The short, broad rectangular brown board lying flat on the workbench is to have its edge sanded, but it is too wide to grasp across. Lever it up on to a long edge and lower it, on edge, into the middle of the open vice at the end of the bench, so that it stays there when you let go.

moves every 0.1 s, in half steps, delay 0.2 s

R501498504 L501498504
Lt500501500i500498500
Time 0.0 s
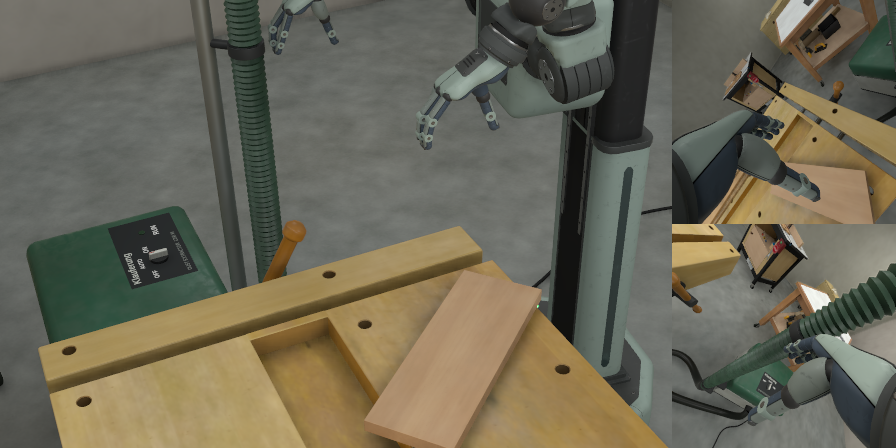C535 R476682649501600500403501478080t513490603i518589604m503590605r489590602e521622716 L530669546500600501597500522081t513510603i518411604m503411605r489410602e570612610

Lt500507497i500492496m500495498r500498499
R502500501 L502498501t500513493i500486492m500490494r500492496
Lt499517489i500481487m500483488r500488493
Lt500515488i500485489m500487490r500483488
Lt500508492i500491491m500491493r500487490
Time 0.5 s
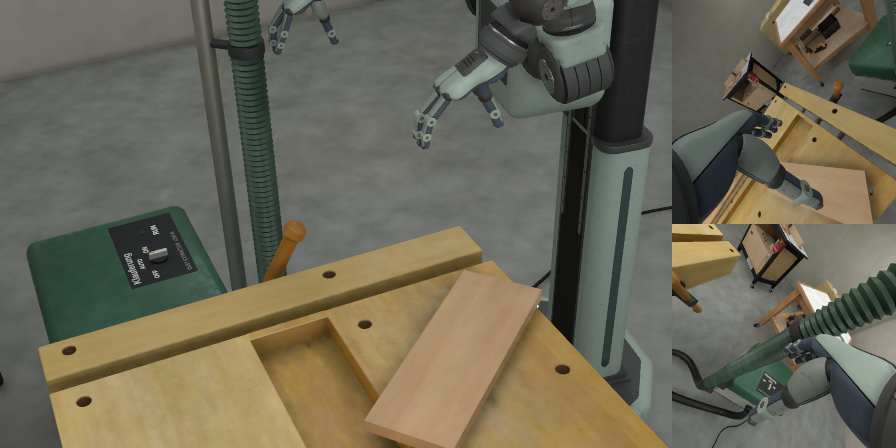C535 R476682649501600500403501478080t513490603i518589604m503590605r489590602e521622716 L530669546500600501597500522081t513519599i518403601m503404602r489405600e570612610

Lm500494495r500492493
Lt500501498m500496497r500496497
Lt500501500i500501500m500499500r500501500
L502502501500496500500t500497503i500504503m500504504r500505504
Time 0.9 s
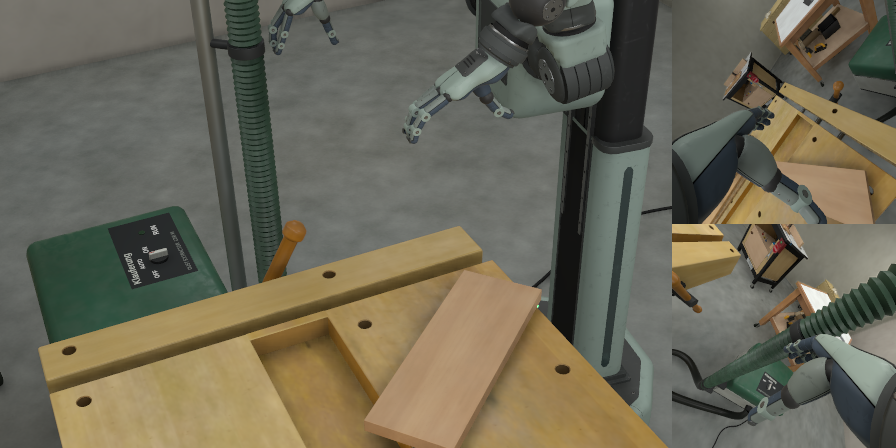C535 R476682649501600500403501478080t513490603i518589604m503590605r489590602e521622716 L530669546500600501597500522081t513530590i518391590m503391592r489390589e570612610

L503506497500490500500t500493506i500507506m500508507r500508507e482504503
R501498504 L501514491501480502500t500490508i500510508m500508506r500507506e466508506
L502520485501470502500t500492506i500504503r500505504e454512508
L500524481501464504500i500504503m500505503r500504503e446516508
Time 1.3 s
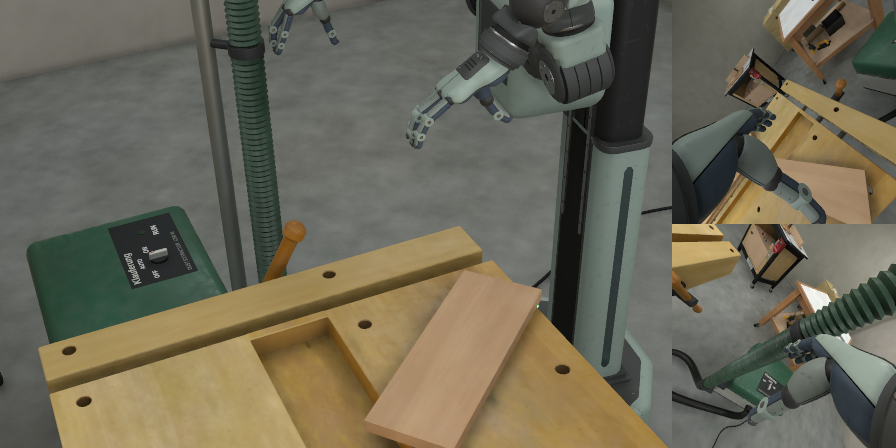C535 R476682649501600500403501478080t513490603i518589604m503590605r489590602e521622716 L531670545500600501596500527081t513526593i518395594m503395596r489395593e568613611

L502526479501462504500t500499501i500502501m500502501e450516509
L502528479501462504500t500491503i500511505m500506502r500502501e461514508
L504528478501462502500t500503498i500502501m500501501
L504526480501462502500t500501499i500499500
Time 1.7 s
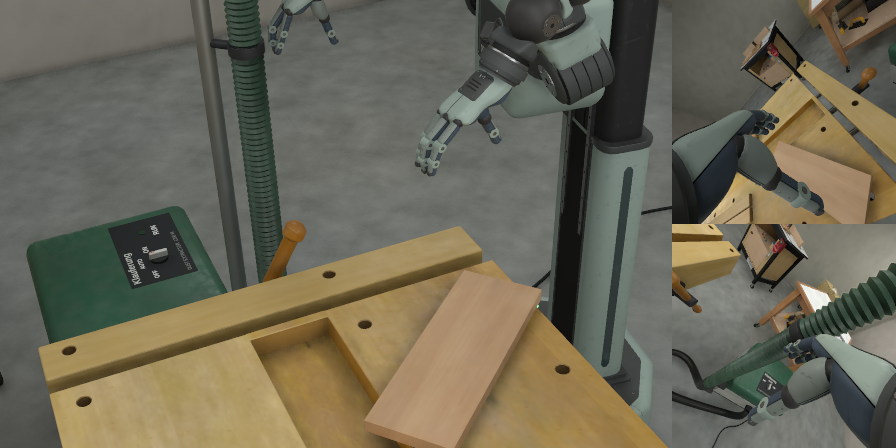C535 R476682649501600500403501478080t513490603i518589604m503590605r489590602e521622716 L530675541497600502587501549081t513520598i518400598m503400599r489400597e558615613

L502526480503462503500t500492503i500502501m500502501
L500526479503462503500t501477507i500511504m500507502
L502526479501460502500t500501500i500500501m500500499
L502526479501460502500t500510497i500494498m500496499
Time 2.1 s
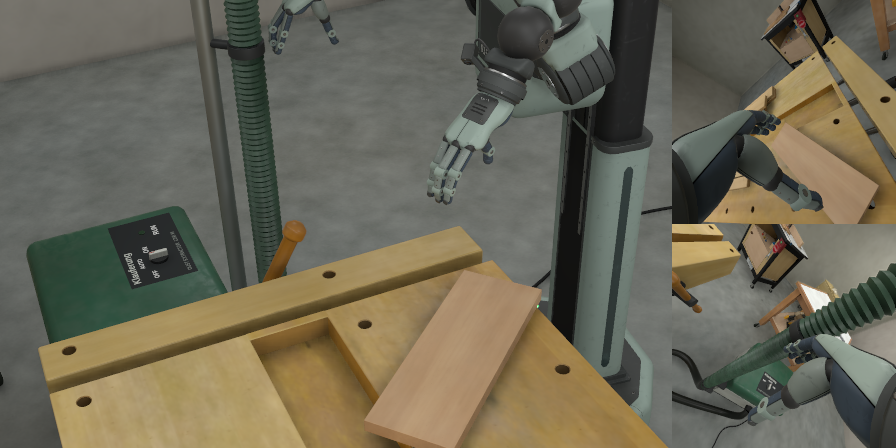C535 R476682649501600500403501478080t513490603i518589604m503590605r489590602e521622716 L530682536494600503567501574081t512514600i518405600m503403601r489401597e552618614

L502526480501462504500t500514495
L502526479501462504500
L502528479501462502500i500499499
L502528479501462502500
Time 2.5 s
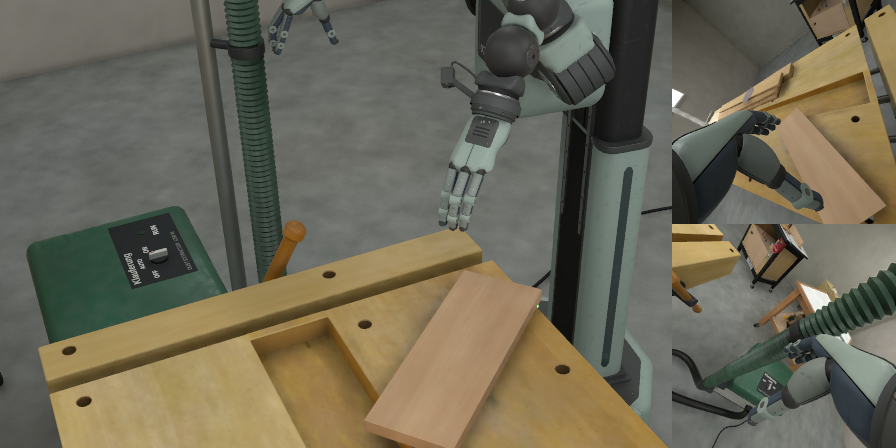C535 R476682649501600500403501478080t513490603i518589604m503590605r489590602e521622716 L530688530492600503543501590081t513519599i518402600m503401600r489401597e545622615

L500526481501462504500
L500526481501462504500
L502526479501462504500
L502528479501462504500
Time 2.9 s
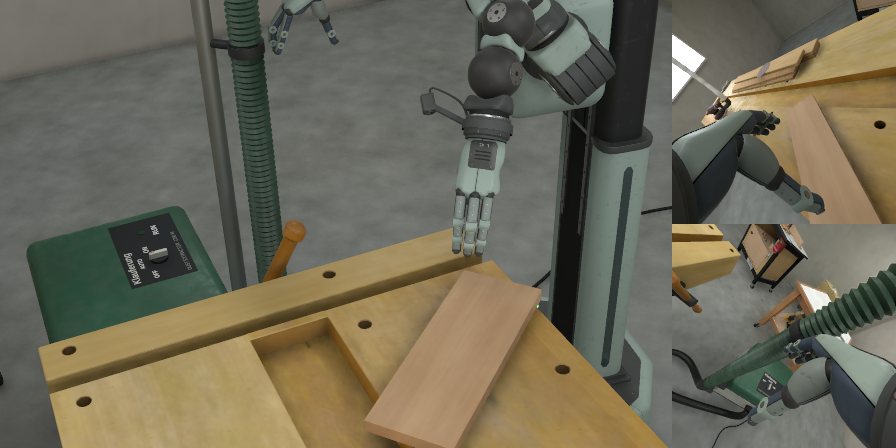C535 R476682649501600500403501478080t513490603i518589604m503590605r489590602e521622716 L530694525490599501515500599081t513520598i518402599m503401600r489401597e539626615

L502528480503460503500
L502528480502460501500
L502528479501462502500
L500528479501462504500
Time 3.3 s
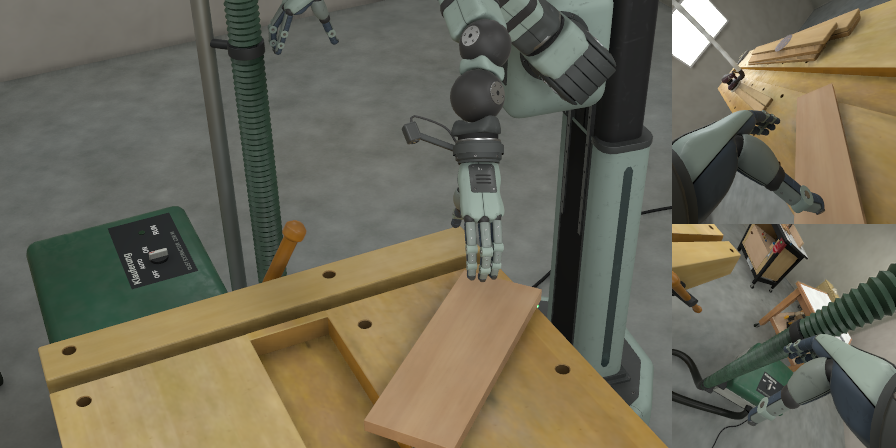C535 R476682649501600500403501478080t513490603i518589604m503590605r489590602e521622716 L530701520488599500486498599081t513520598i518402599m503401600r489401597e534631612

L502528480501462504500
L502530480501462504500
L502530480501462504500
L500532481503460503500
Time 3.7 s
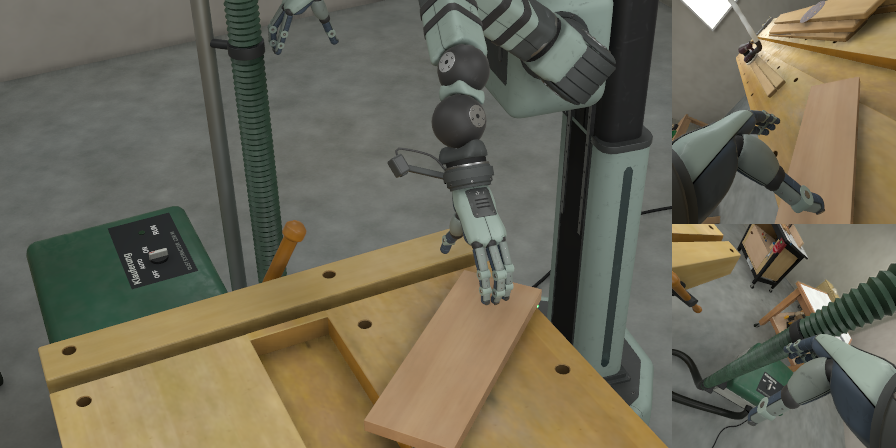C535 R476682649501600500403501478080t513490603i518589604m503590605r489590602e521622716 L530706516486599498462497592081t513520598i518402599m503401600r489401597e530636608

L500532481503460503500
L502532480501462502500
L502534480501462502500
L501534483501462504500
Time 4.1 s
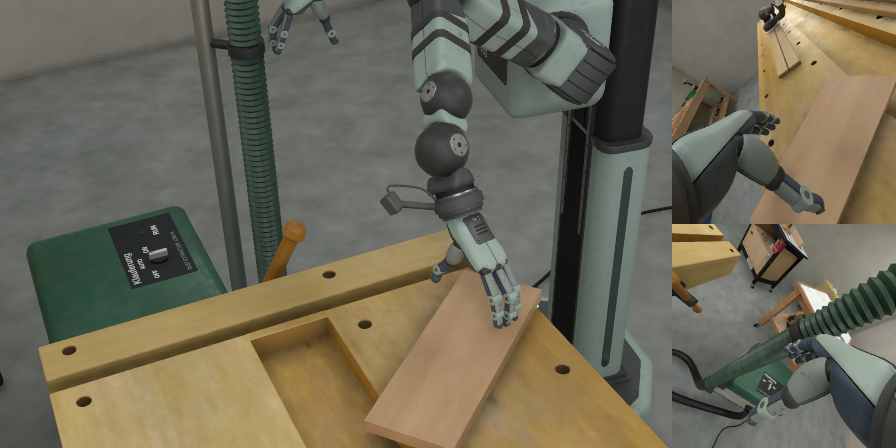C535 R476682649501600500403501478080t513490603i518589604m503590605r489590602e521622716 L530714510485599495434494575081t513520598i518402599m503401600r489401597e528641601

L503536482501462504500
L502530485501468504500
L503522491501478502500
L501510498501488502500
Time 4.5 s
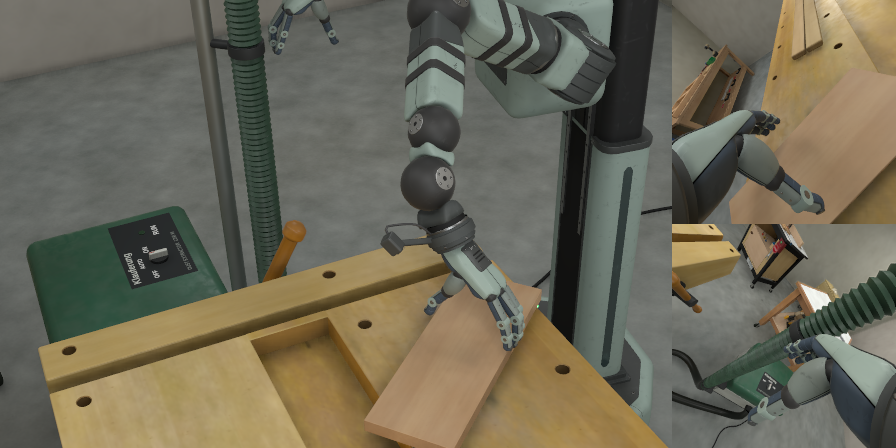C535 R476682649501600500403501478080t513490603i518589604m503590605r489590602e521622716 L531722506486599492416492553081t513520598i518402599m503401600r489401597e528646592

L502502501
L501498504500500500500
hold
L501498502
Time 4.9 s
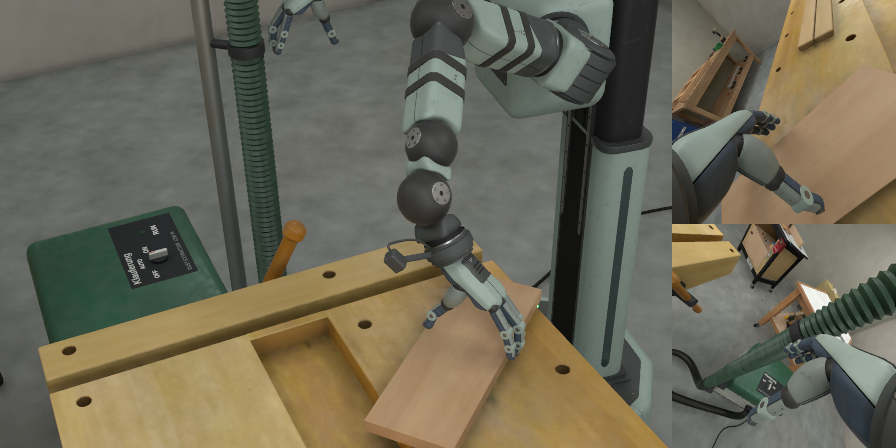C535 R476682649501600500403501478080t513490603i518589604m503590605r489590602e521622717 L530725505485599492412491546081t513520598i518402599m503401600r489401597e529648588

hold
L503500503
L504504505502500499500
L504510507
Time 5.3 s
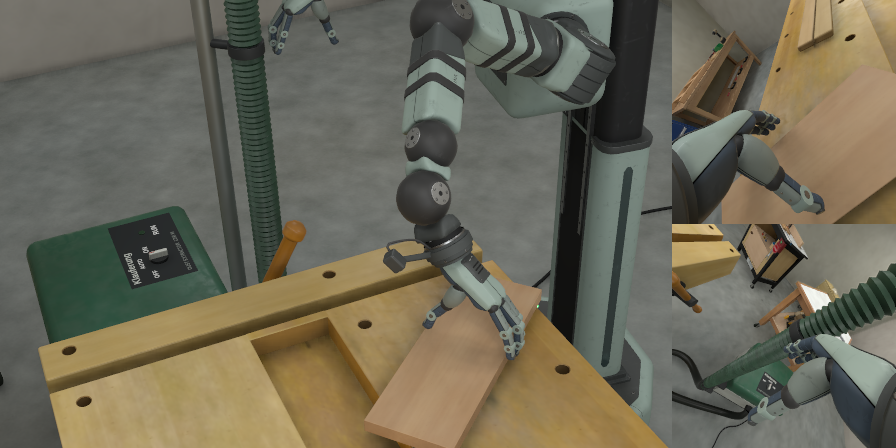C535 R476682649501600500403501478080t513490603i518589604m503590605r489590602e521622716 L530725505486599492412491546081t513520598i518402599m503401600r489401597e529648588

L504514505502502501500
L503516503
L503516503501500502500
L499514504501498502500e494514495
